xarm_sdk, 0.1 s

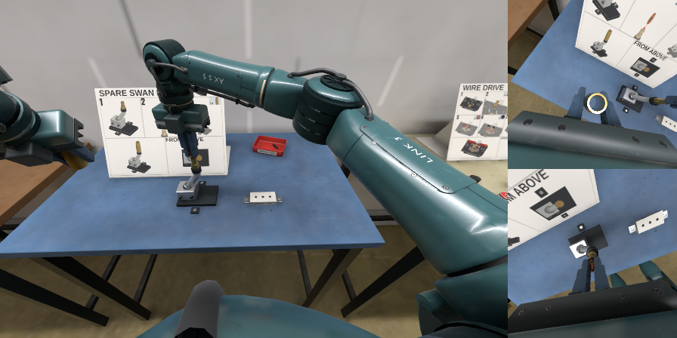R 529 54 177, 0 0 -100, -38 -92 0, 9. L 480 265 229, 54 5 -84, 9 -100 0, 26. Base. Head -13 41. Camera 112 -18 453, 74 -17 -65, -22 -98 0
right.set_servo_cartesian([529.3, 54.1, 177.2, -180.0, 0.0, -22.5])
right.set_gripper_position(66)
left.set_servo_cartesian([480.1, 265.4, 229.4, -180.0, -32.6, 5.0])
left.set_gripper_position(201)
base.move(0.0, 0.0, 0.0)
head.move(-12.6, 40.5)

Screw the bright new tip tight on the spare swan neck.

right.set_servo_cartesian([529.1, 53.1, 176.2, -180.0, 0.0, -50.0])
right.set_gripper_position(0)
left.set_servo_cartesian([480.2, 265.4, 229.7, -180.0, -32.6, 5.0])
left.set_gripper_position(0)
head.move(-12.5, 40.4)
